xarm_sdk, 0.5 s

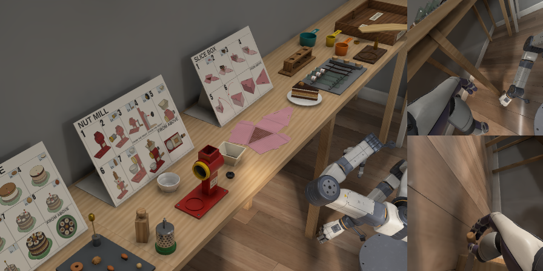R 445 -119 84, 52 -20 -83, 37 93 1, 14, tips 15 33 124, 24 64 126, 6 60 125, -10 41 57, -21 41 52. L 329 -1 650, 0 0 -100, -70 71 0, 75, tips 15 -2 125, 24 -91 125, 6 -92 126, -10 -40 66, -21 -39 59. Base. Camera -126 1814 1956, 47 -69 -55, -83 -56 1
right.set_servo_cartesian([444.6, -119.2, 84.0, 179.6, 34.2, 158.1])
right.set_gripper_position(127)
right.move_thumb(15.4, 32.8, 123.6)
right.move_index(24.3, 64.2, 125.7)
right.move_middle(5.7, 60.0, 125.2)
right.move_ring(-9.6, 41.2, 57.3)
right.move_little(-21.4, 40.5, 51.9)
left.set_servo_cartesian([329.4, -1.2, 649.5, -179.9, -0.2, -135.3])
left.set_gripper_position(663)
left.move_thumb(14.8, -1.6, 124.6)
left.move_index(23.8, -91.2, 125.5)
left.move_middle(6.4, -91.8, 125.8)
left.move_ring(-10.0, -40.4, 66.4)
left.move_little(-21.1, -38.9, 59.3)
base.move(0.0, 0.0, 0.0)

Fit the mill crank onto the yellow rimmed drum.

right.set_servo_cartesian([396.2, -185.2, 154.1, 179.0, 32.5, 158.2])
right.set_gripper_position(3)
right.move_thumb(17.3, 52.2, 116.5)
right.move_index(22.3, 50.4, 121.4)
right.move_middle(5.8, 50.1, 120.2)
right.move_ring(-10.6, 42.3, 55.9)
right.move_little(-21.4, 41.4, 51.3)
left.set_servo_cartesian([329.2, -1.2, 649.6, -179.9, -0.1, -135.3])
left.set_gripper_position(661)
left.move_thumb(14.8, -1.4, 124.6)
left.move_index(23.9, -91.7, 125.5)
left.move_middle(6.4, -91.7, 125.8)
left.move_ring(-10.1, -40.1, 66.1)
left.move_little(-21.1, -39.1, 58.6)
base.move(0.0, 0.1, 0.0)
